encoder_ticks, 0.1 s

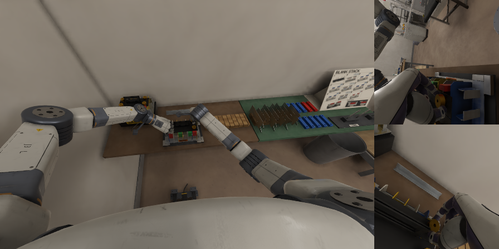R joints 31 14 -39 83 5 -69 42, 629 -107 103, 2 0 -100, 100 -6 2, 11, tips 14 29 124, 15 65 125, 6 44 67, -10 40 59, -21 40 53. L joints 76 25 -118 66 -22 42 32, 573 44 102, 39 -39 -84, 68 73 -2, 10, tips 16 -29 124, 15 -64 126, 6 -44 67, -10 -40 60, -21 -39 54. Torso joints 892. Base. Head -7 53. Camera 125 -9 745, 59 -7 -80, -12 -99 0
2396,2206,1604,2988,2102,1263,2522,11,14,29,124,15,65,125,6,44,67,-10,40,59,-21,40,53,2917,2330,701,2795,1803,2527,2414,10,16,-29,124,15,-64,126,6,-44,67,-10,-40,60,-21,-39,54,892,0,0,2048,1971,2654

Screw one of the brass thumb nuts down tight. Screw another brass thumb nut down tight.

2438,2284,1556,2972,2331,1379,2272,13,15,27,124,15,69,125,6,44,68,-10,40,60,-21,40,54,2944,2373,655,2957,1829,2223,2570,14,16,-25,124,15,-66,126,6,-44,68,-10,-40,61,-21,-39,55,892,0,0,2048,1970,2654
